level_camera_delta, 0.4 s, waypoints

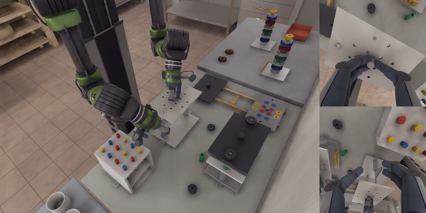R -72 583 414, 10 97 24, -97 4 24, 43, tips 0 -31 145, 12 29 146, -12 29 146. L 10 588 596, 1 100 4, -30 4 -95, 4, tips 0 10 143, 12 -11 146, -12 -12 146. Base. Camera 800, -6 73 68, 100 9 0

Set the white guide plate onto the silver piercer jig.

R500500500500500500501t500500500i500500500m500500500 L499512500500500499496t500490496i500509497m500511496 B500500500
